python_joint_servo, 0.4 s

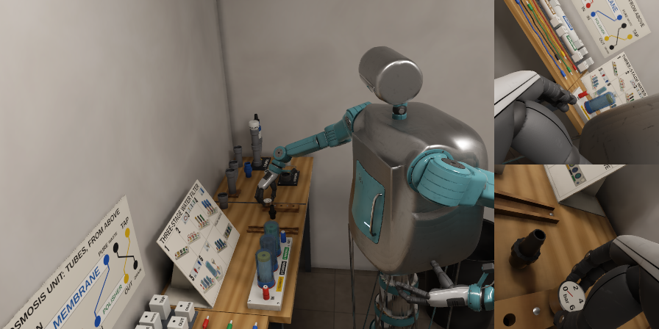R joints -10 59 4 59 107 -48 -73, 327 -602 47, 0 0 -100, 94 34 0, 32, tips 15 24 124, 24 71 125, 6 70 124. L joints -66 -13 38 121 118 -82 -12, 63 203 218, 24 -97 3, -91 -22 34, 96, tips 15 12 123, 21 -106 124, 4 -106 125. Torso joints 418. Base. Camera 588 1044 1017, -10 -90 -42, -98 15 -9
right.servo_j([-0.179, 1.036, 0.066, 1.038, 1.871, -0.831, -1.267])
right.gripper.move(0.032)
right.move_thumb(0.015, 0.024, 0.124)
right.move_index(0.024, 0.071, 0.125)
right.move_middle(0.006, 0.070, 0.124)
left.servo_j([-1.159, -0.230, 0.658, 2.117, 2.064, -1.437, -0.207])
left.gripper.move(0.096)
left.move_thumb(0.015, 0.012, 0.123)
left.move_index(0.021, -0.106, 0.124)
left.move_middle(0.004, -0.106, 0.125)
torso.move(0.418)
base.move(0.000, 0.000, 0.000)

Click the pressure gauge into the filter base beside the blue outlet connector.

right.servo_j([-0.362, 1.142, 0.182, 1.233, 1.883, -0.799, -1.103])
right.gripper.move(0.017)
right.move_thumb(0.018, 0.054, 0.114)
right.move_index(0.022, 0.054, 0.121)
right.move_middle(0.006, 0.055, 0.119)
